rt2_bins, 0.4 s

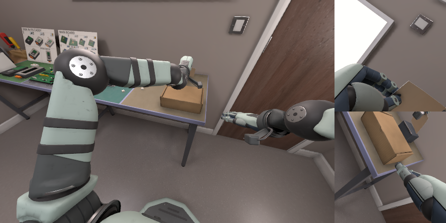R 402 -143 930, -4 -1 -100, 94 35 -4, 25, tips 47 87 63, 22 121 81, 4 129 86, -15 121 82. L 705 72 1008, 78 -1 -63, -63 1 -78, 0, tips 12 -39 103, 19 -47 105, 5 -49 103, -9 -36 47. Base. Head 16 45. Camera 132 22 1258, 68 20 -71, 28 -96 0

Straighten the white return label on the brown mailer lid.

0 128 128 128 128 128 128 177 128 128 128 128 128 128 128 128 128 128 128 128 103 132 114 128 109 130 255 128 128 128 128 128 128 128 128 128 128 128 128 128 128 128 128 128
